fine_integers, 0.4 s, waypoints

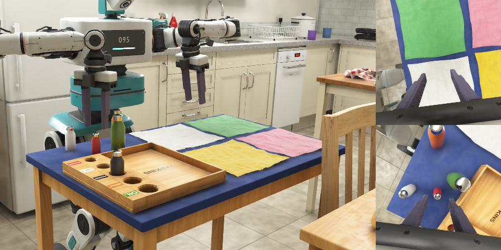R 373 -265 102, 1 -1 -100, 92 38 1, 54. L 383 153 134, 1 17 -99, 100 -2 0, 64. Base. Camera 1566 -1006 480, -70 67 -26, 68 73 3
37286,-26459,10214,17411,25994,-9,5406,38303,15308,13373,-21573,-21069,-1883,6367,0,0,0

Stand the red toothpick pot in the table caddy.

36969,-26309,3992,17993,25799,42,5406,38307,15287,13380,-21574,-21066,-1893,6367,-11,0,0
